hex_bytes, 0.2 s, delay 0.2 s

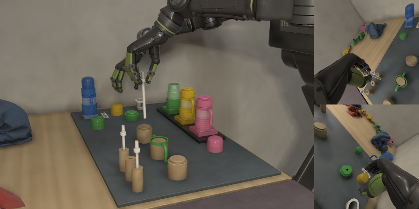R -118 350 1438, 0 100 0, -78 0 -62, 61, tips 15 9 125, 21 85 126, 4 85 126, -12 87 122, -27 84 110. L -38 208 957, -1 100 0, 99 1 -14, 7, tips 15 -35 124, 22 -59 125, 4 -56 125, -13 -51 122, -27 -54 109. Base. Camera 470, 0 28 96, 100 1 0

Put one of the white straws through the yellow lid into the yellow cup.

7B88548E68047F57EC5B7800800800800800800800800800800800800800800800A498607AB7F2811931FFF800800800800800800800800800800800800800800800800800800
